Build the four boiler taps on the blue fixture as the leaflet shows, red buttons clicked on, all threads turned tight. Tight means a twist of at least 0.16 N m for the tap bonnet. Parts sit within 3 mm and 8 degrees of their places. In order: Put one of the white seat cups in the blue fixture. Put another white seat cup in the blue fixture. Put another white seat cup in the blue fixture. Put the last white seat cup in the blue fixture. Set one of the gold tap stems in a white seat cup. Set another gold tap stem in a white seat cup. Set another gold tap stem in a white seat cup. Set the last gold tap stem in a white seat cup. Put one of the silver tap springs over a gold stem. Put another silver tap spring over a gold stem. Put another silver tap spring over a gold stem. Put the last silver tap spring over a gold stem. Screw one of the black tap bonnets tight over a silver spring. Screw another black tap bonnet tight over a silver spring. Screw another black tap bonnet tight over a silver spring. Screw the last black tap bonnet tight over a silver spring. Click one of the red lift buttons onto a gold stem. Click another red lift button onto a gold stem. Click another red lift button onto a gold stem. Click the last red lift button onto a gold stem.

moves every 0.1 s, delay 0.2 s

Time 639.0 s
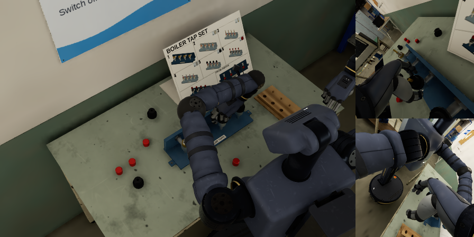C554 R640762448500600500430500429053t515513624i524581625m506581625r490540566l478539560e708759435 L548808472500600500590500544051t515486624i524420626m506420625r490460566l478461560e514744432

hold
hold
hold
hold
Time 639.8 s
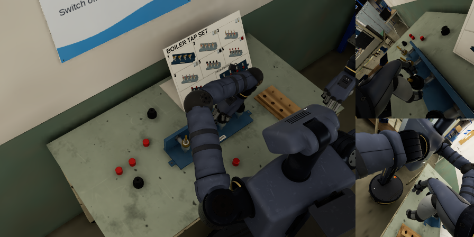C554 R640762448500600500430500429053t515513624i524581625m506581625r490540566l478539560e708759435 L548808472500600500585500553050t515486624i524420626m506420625r490460566l478461560e519735432

L500500500500499500500t500496500i500506500m500505500e503495498
L499500500500503500500i500506500m500505500e498501500
L499500500500510500500t500499500i500501500m500501500e493503500
L500500500500518500500t500490499i499505499m500504499r500500498l501500499e488506500
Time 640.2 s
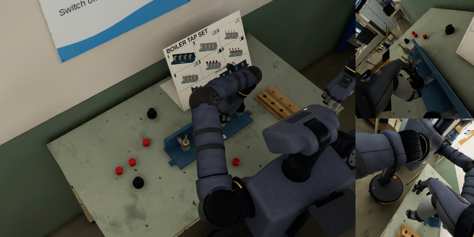C554 R640762448500600500430500429053t515513624i524581625m506581625r490540566l478539560e708759435 L548808472500600500581500558038t515481624i524428626m506427625r490460566l478461560e523731431

L500501500500528500500t501480495i499509497m500508497r500500497l501500497e482510500
L500501499500536500500t502474493i498513497m500511496e473517499
L500501499500544500500t501475493r500500497e466523497
L499501499500549500500t501474493i498514497m500513496r500500497l500500498e460529494
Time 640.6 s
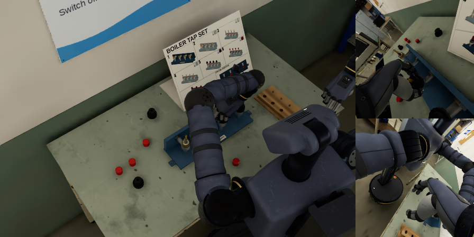C554 R640762448500600500430500429053t515513624i524581625m506581625r490540566l478539560e708759435 L548808472500600500593500535036t516480624i524429626m506428625r490460565l479461559e518733431

L499501499500552500500t500475493l501500498e461524491
L499501499500552500500r500500497l501499498
L499501499500552500500r500500497l500499498
L499501499500553500500
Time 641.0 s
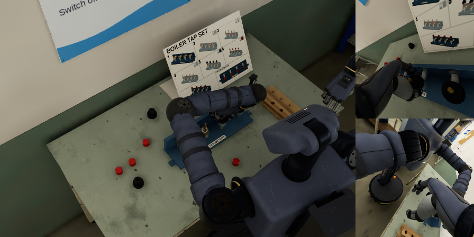C554 R640762448500600500430500429053t515513624i524581625m506581625r490540566l478539560e708759435 L548808472500600500595500467034t517479624i524430626m507429625r490460561l479461556e502743429

L499501499500553500500t500474493m499512497r500499497l500500498
L499501499500553500500e461496472
L498501499500552500500m499512496l500499498
L498501499500551500500
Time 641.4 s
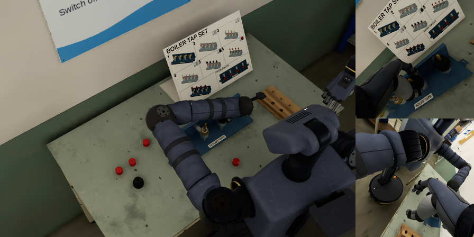C554 R640762448500600500430500429053t515513624i524581625m506581625r490540566l478539560e708759435 L549808472500600500545500411034t516479624i524430626m506429625r490460558l479460553e486742420

L498501499500548500500t499474493r499499499e475500476
L498502499499544499500
L498502500499540499500
L497501500500536499500r500498499
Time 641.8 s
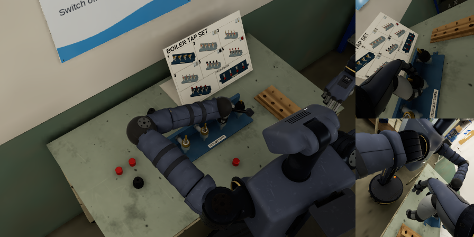C554 R640762448500600500430500429053t515513624i524581625m506581625r490540566l478539560e708759435 L549808472499600500473500404034t516479624i524429626m506429625r490459557l478459552e473741409

L498501501500534499500
L498501501499534499500e498526502
L498501501499536500500
L498501501499538500500
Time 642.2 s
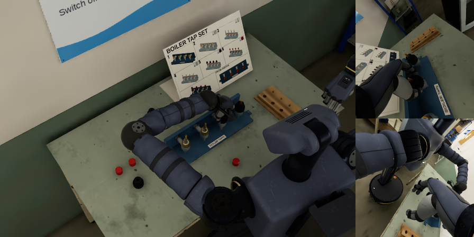C554 R640762448500600500430500429053t515513624i524581625m506581625r490540566l478539560e708759435 L549808472499600500422500437034t516479624i524429626m506429625r490457556l478459551e470747407

L498502501499542500500
L498501501499548499500
L498501502499552499500e533511529
L499501502499552500500
